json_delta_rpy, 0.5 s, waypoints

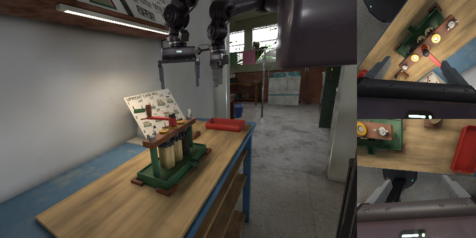R 370 -226 314, 0 0 -100, 15 -99 0, 110. L 433 3 334, 4 -2 -100, 79 61 2, 110. Base. Camera 119 543 376, 51 -82 -26, -86 -50 -8

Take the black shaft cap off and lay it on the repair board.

{"right": {"position": {"x": -0.1, "y": 0.1, "z": 0.1}}, "left": {"position": {"x": 17.3, "y": -2.4, "z": -3.9}, "rotation": {"roll": -1.1, "pitch": 1.4, "yaw": 45.7}}, "base": {"forward": -0.5, "left": 0.5, "turn_left": 0.0}}
